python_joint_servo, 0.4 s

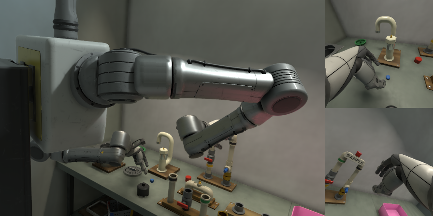R joints 82 53 -122 125 -11 -93 134, 635 -171 291, 64 -7 -77, 76 -9 64, 37, tips 14 24 134, 26 77 136, 7 77 135, -11 44 71. L joints -1 21 -49 115 -30 -81 113, 489 136 73, 39 -33 -86, -64 -76 0, 34, tips 13 -16 134, 16 -85 135, 7 -47 80, -11 -43 71. Torso joints 858. Base. Camera -202 -706 633, 65 72 -23, 75 -65 9
right.servo_j([1.432, 0.917, -2.124, 2.183, -0.192, -1.628, 2.343])
right.gripper.move(0.037)
right.move_thumb(0.014, 0.024, 0.134)
right.move_index(0.026, 0.077, 0.136)
right.move_middle(0.007, 0.077, 0.135)
right.move_ring(-0.011, 0.044, 0.071)
left.servo_j([-0.012, 0.363, -0.852, 2.006, -0.528, -1.405, 1.978])
left.gripper.move(0.034)
left.move_thumb(0.013, -0.016, 0.134)
left.move_index(0.016, -0.085, 0.135)
left.move_middle(0.007, -0.047, 0.080)
left.move_ring(-0.011, -0.043, 0.071)
torso.move(0.858)
base.move(0.000, 0.000, 0.000)

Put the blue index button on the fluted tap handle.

right.move_thumb(0.015, 0.024, 0.134)
right.move_index(0.026, 0.078, 0.136)
left.servo_j([-0.022, 0.358, -0.851, 1.986, -0.540, -1.383, 1.998])
left.gripper.move(0.033)
left.move_index(0.016, -0.083, 0.135)
left.move_ring(-0.011, -0.044, 0.071)
